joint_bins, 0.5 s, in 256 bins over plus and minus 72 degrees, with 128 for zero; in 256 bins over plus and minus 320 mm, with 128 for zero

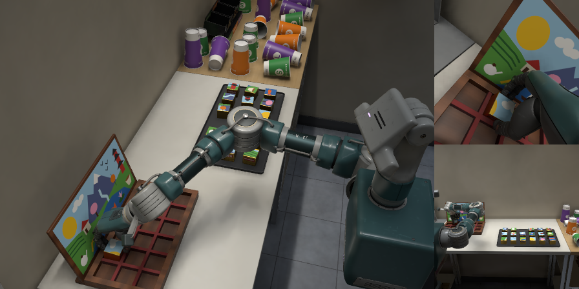R joints 95 10 -101 72 59 -65 73, 685 82 56, 6 1 -100, 100 1 6, 46, tips 15 16 125, 24 76 126, 6 76 125, -10 43 56, -22 42 51. Torso joints 627. Base. Camera 248 700 1032, 19 -73 -66, -97 -25 0

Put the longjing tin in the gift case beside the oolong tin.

137 143 128 149 130 115 141 135 128 127 128 128 128 128 128 129 128 128 127 130 128 128 130 128 128 128 128
